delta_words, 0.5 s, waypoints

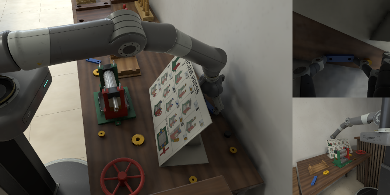R 293 821 738, 16 98 8, -42 -1 91, 80, tips 0 -56 176, 30 121 160, 0 47 178, -30 117 163. Base. Camera 845, 0 73 69, 100 0 0

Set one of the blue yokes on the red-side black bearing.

R right 3 up 1 near 12 tipaway 1 cw 1 close 18t500508500i500485510m500493496r500485510 B500500500
